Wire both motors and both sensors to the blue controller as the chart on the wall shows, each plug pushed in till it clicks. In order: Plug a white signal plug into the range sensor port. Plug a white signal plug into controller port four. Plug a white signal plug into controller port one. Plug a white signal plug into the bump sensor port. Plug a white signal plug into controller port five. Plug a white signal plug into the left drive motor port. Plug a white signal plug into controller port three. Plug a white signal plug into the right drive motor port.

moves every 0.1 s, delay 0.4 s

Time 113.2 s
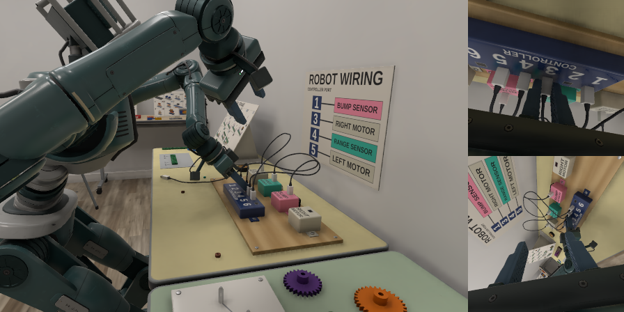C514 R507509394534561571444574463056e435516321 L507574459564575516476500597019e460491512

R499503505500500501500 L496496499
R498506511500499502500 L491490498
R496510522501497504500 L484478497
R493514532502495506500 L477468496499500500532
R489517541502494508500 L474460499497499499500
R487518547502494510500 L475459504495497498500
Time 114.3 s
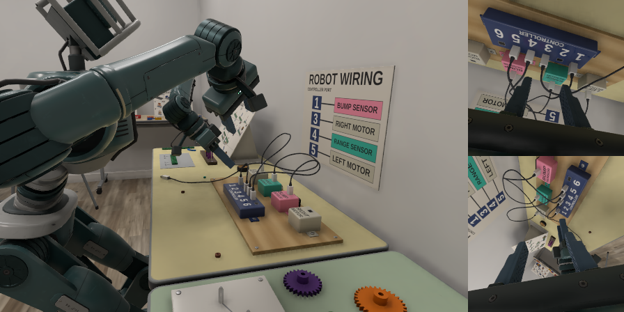C514 R502518415518563576438567459056e442511324 L494554459565575513474506596047e455479517

R478515549499493510500 L487474532483493498500
R478515548499494509500e533479531 L487476536483493499500
R477516549498494509500e534481535 L488476540482493499500
R476516548498494509500e533485539 L490476542482494499500
R476516547497494509500 L493476545483494500500
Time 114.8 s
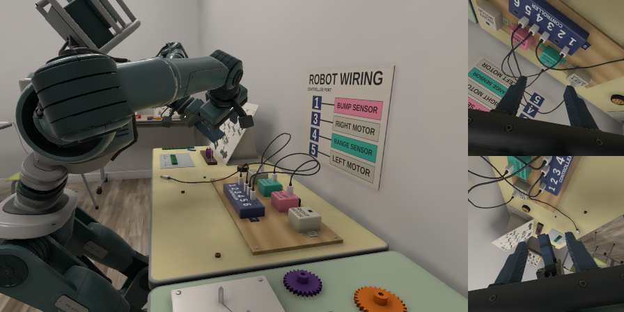C514 R491527444495564577432554451056e461500335 L485537473570571498462540584056e440474546

R475516545497494508500 L492478547483494501500e438530545
R474517545497494508500 L490481548483495502500e435534538
R473520545496494509500 L486484549483495503500e434538529
R473521544495494509500 L484487549484495503500
R472522542495494508500 L484488549484495504500
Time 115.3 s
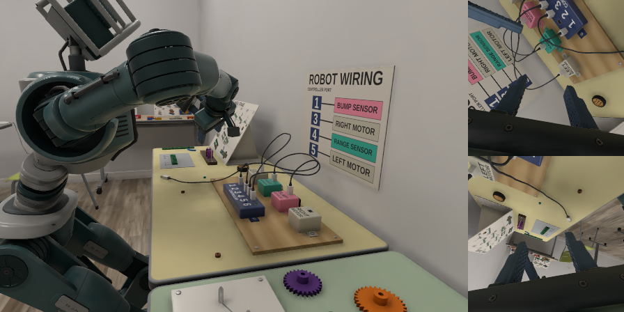C514 R478536470476565572430540441056e478492357 L480524496571568483454564562056e412485574

R472523540495494507500 L485489550484495505500
R472526538494494507500 L487488551484495505500
R472528536494494507500 L488488550485496505500
R472532533493494507500e502518554 L489488549486496506500
R472534530493494506500 L489490548486496506500
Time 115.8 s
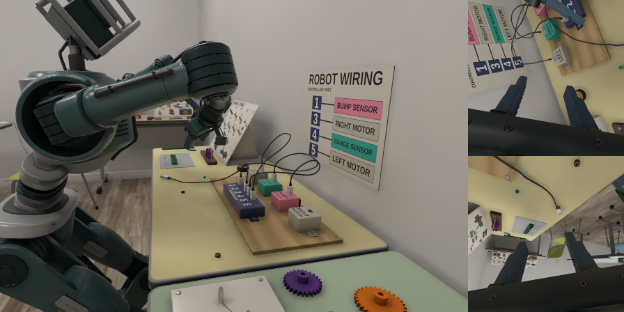C514 R465546491460566563432525431056e488493380 L473517519570565471446575538056e385502584

R475533524493494505500 L491491542488497505500
R480530518494495504500 L493493534491498505500
R487522511496497503500 L495496523494498504500
R492514506498499502500 L497498514496499502500
R496506503 L499498507
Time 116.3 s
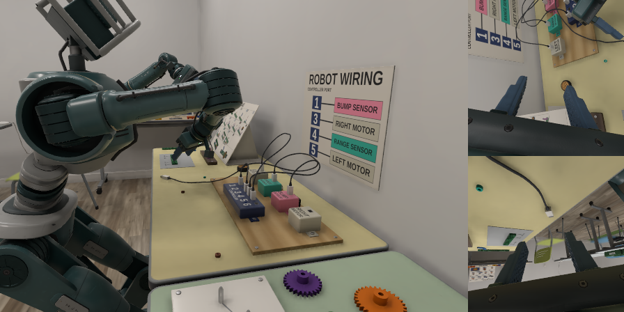C514 R449564510443567548440506421056e491505413 L467510547566562457436576512056e368515583

R499502501500500500500 L500499502
hold
hold
R497502502500500500474
R493506504500499500500
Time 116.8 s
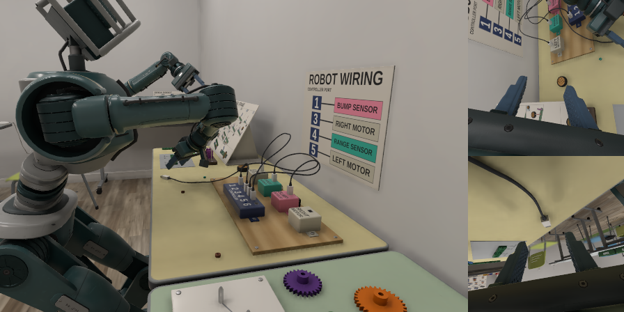C514 R445571514440567543442500419056e489510420 L466508554564561454433574506056e367516582

R487514508500498500500
R482521512500497500500
R481525512499496500500
R483525510500496500500
R489520507
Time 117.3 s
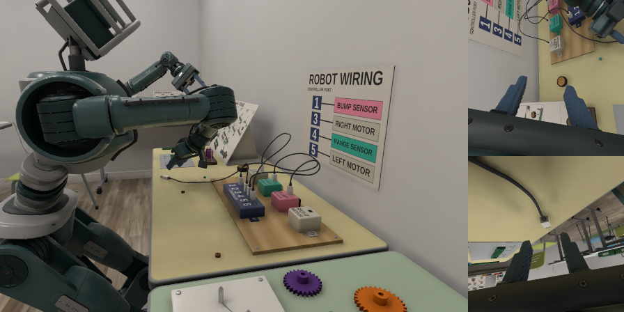C514 R442574515439567542443500418033e489512423 L466508554564561454433574506056e367516582

R495513503500499499500 L500500500
R498506501
hold
hold
R499503500500500500470
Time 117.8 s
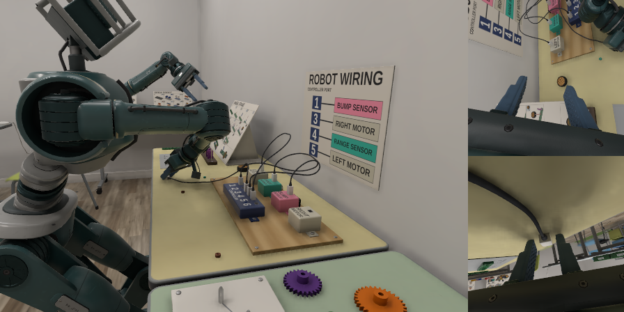C514 R435584520437567539447500415030e485520430 L466508554564561454433574506056e367516583

hold
hold
hold
hold
hold
hold
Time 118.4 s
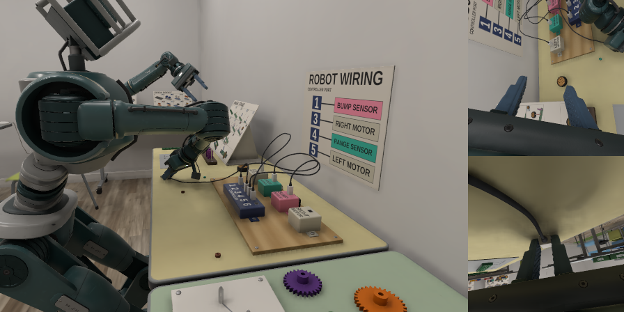C514 R435585520437567539448500415015e485520431 L466508554564561454433574506056e367516582

hold
R500497500
R501489499
R506473495501500499500
R512463490503500498500e508472482
R519460484507501495500e510467473
R523464480511501491500
R525468478513501488500
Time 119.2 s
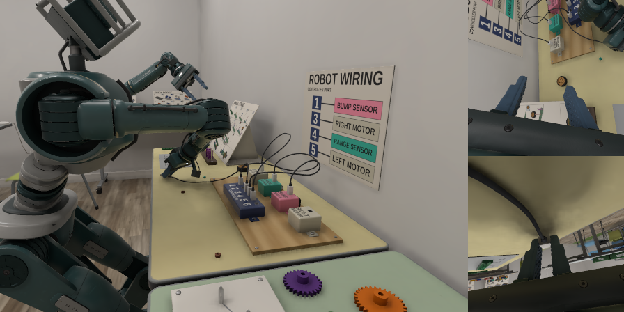C514 R436580519438568539448501415015e486516429 L466509554564561454433574506056e367516583

R525474478513501487500
R527478477513501486500
R529479475512501485500
R531480473510501483500
R532482472508501482500
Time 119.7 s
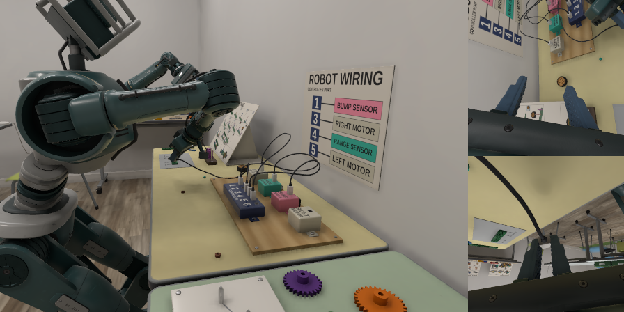C514 R447561509451569553448526418015e490500410 L466508554564561454433574506056e367516582

R533484472507501482500
R534485471506501482500e486477462
R535486470505501481500
R536487469503501480500
R536489469501501481500
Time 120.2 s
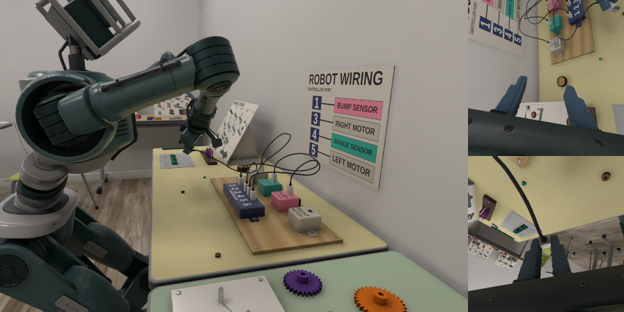C514 R464551495473570567460555427015e487487388 L466508554564561454433574506056e367516582

R537490469500501481500
R538491468499501480500e481489471
R537492467498501480500e481491473
R536493468496501481500e486503473
R537495468494501481500e491514472
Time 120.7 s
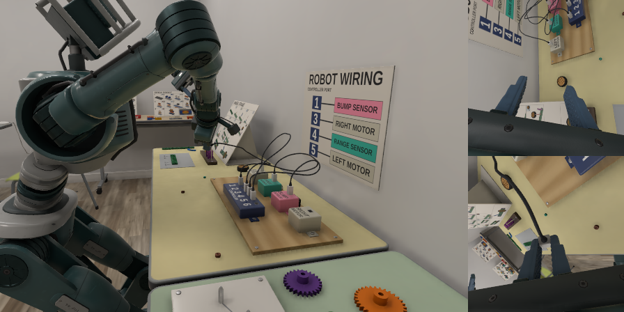C514 R482545478500571571481569431015e479479369 L466508554564561454433574506056e367516582

R538497467492501482500e493516475
R538498467492501482500e493515478
R538499467490501483500e494514481
R537500467489501484500e494511486
R537502468488500484500e496512488
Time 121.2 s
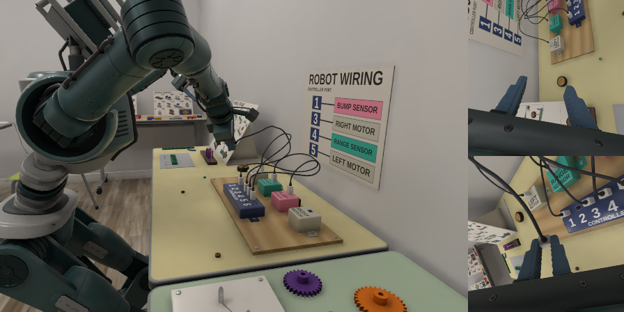C514 R502541460526572565504566425015e472482355 L466508554564561454433574506056e367516582

R537504468486500485500e498510492
R535507468485501487500e500508496
R534508469485501488500e502510498
R532511471484500489500
R531514472483500490500
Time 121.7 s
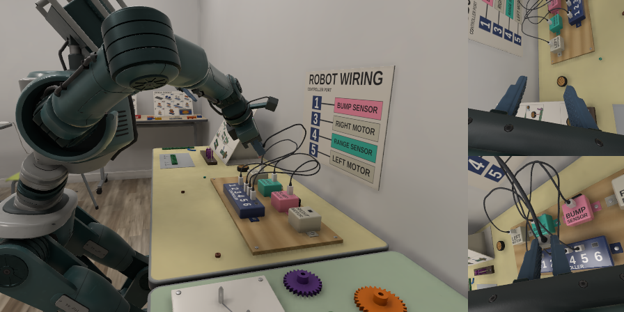C514 R522542443547573549521545413015e469488347 L466508554564561454433574506056e367516582

R530519473482500492500e508509505
R529524474483500493500e510513506
R524531478488501496500
R518534484494501498500
R510529491498500499500e506520500
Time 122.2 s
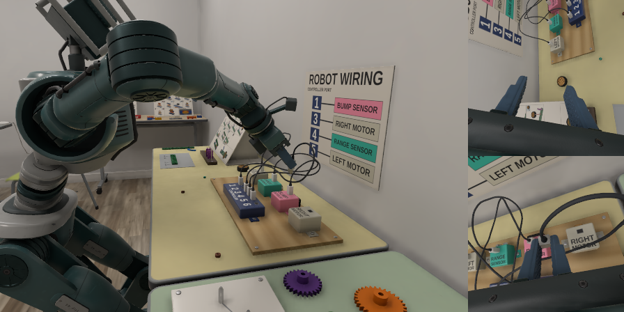C514 R539549427562574527526513404015e471492347 L466508554564561454433574506056e367516582

R504520496e503517498
R500510499
hold
hold
R500500500
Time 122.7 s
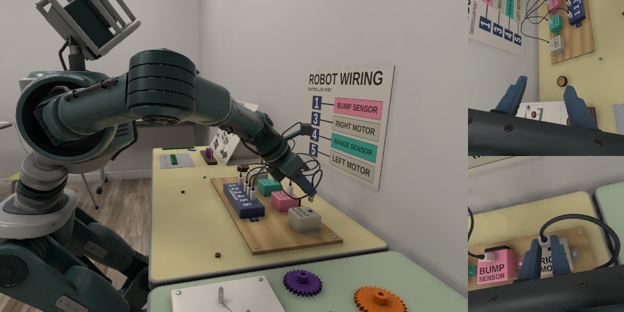C514 R547564420565574517526500403015e475501349 L466508554564561454433574506056e367516582

hold
R500502499
R499506498500501499500
R499509498
R500508499
R500507500
R500507500
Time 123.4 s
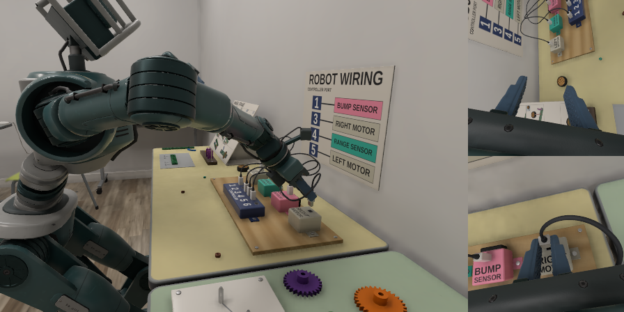C514 R547565420565574518526500403015e475501349 L466508554564561454433574506056e367516582

R500506500
R500505500
hold
hold
R500510500
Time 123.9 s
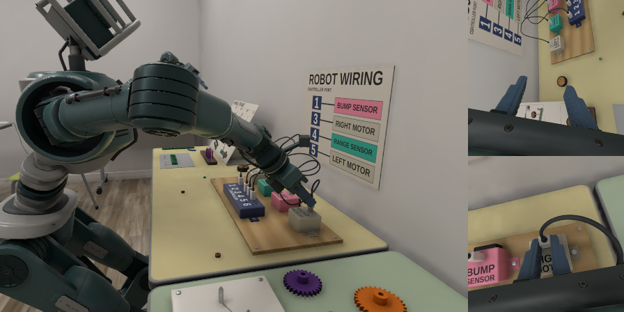C514 R547569419566573517525500403015e475503349 L466508554564561454433574506056e367516582

R501516500
R501516500
R501518499
R501515499
R501514499
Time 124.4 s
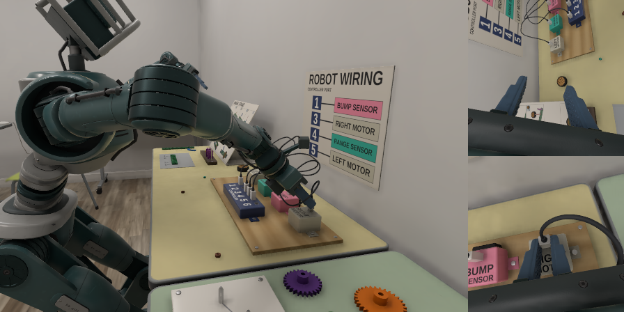C514 R547570419566573517525500403015e476504349 L465508554564561454433574506056e367516582

R501507499
R501500500
R501499500
hold
hold
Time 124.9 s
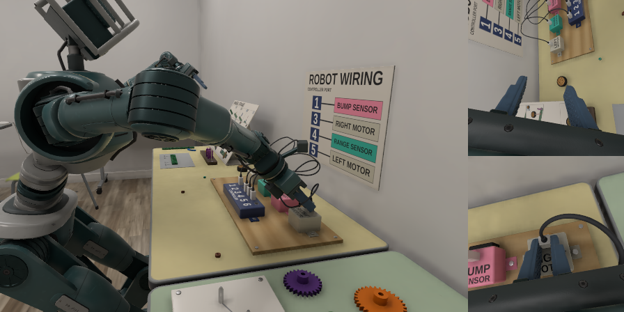C514 R547571419567572517525500403015e476505349 L465508554564561454433574506056e367516582

hold
R501499500500500499510
R501499500500500499509
hold
R499500500
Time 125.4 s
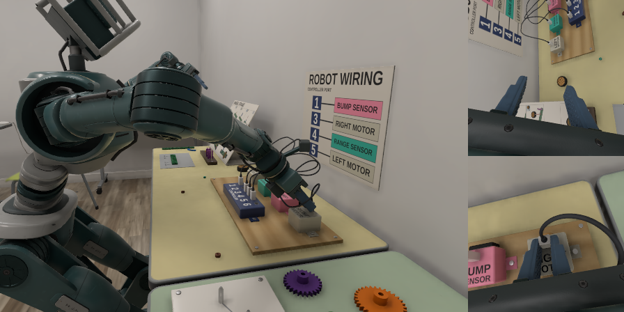C514 R547571419565574517525500403015e476504349 L466508554564561454433574506056e367516583

R498499499
R496495498
R491489497
R482479494
R474470491500500500532
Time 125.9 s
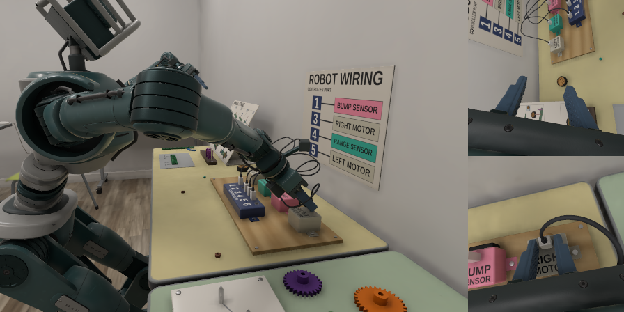C514 R547571419566573517525500403024e476504349 L466508554564561454433574506056e367516582

R468463488
R466460485e471493475
R465459483e469495476
R466459482
R467460480
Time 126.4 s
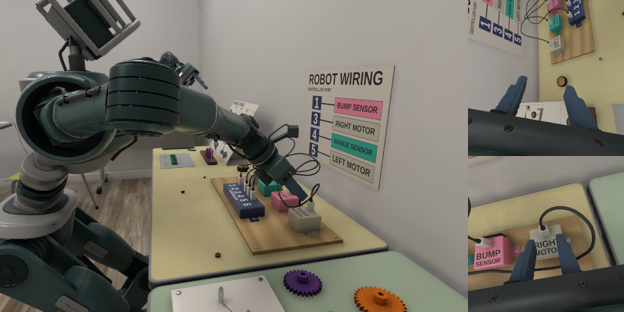C514 R536558415566573517525500403039e467502340 L466508554564561454433574506056e367516582

R467460479
R469462479
R474467481
R481475486
R488485491
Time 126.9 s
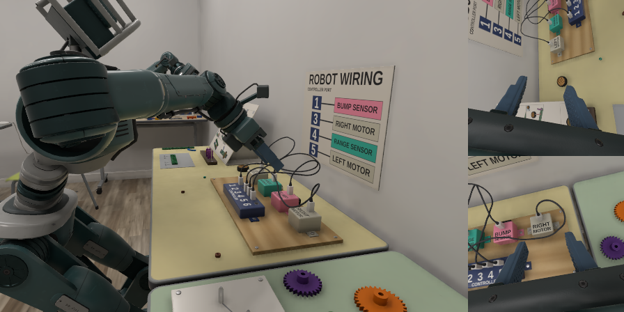C514 R518537406566573517525500403056e451504328 L466508554564561454433574506056e367516582

R494493496
hold
hold
hold
hold
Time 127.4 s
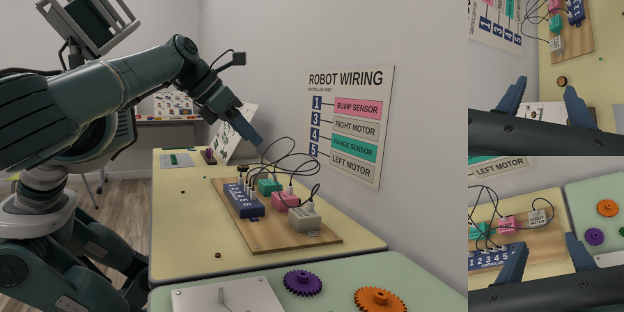C514 R509525399566573517525500403056e443508324 L466508554564561454433574506056e367516582

hold
hold
hold
hold
hold
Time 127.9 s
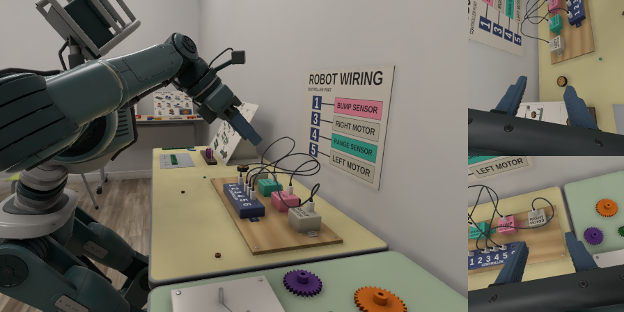C514 R509525399566573517525500403056e444508324 L466508554564561454433574506056e367516582

hold
hold
hold
hold
hold
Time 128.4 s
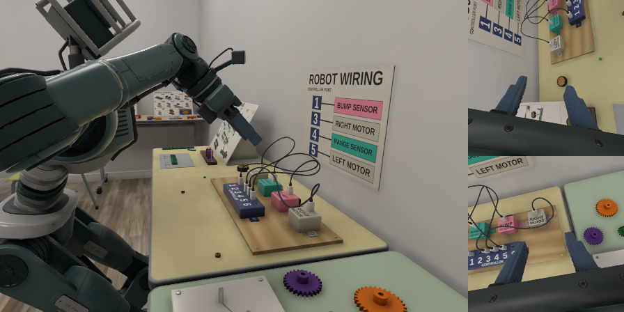C514 R509525399566573517525500403056e444508324 L466508554564561454433574506056e367516582

done
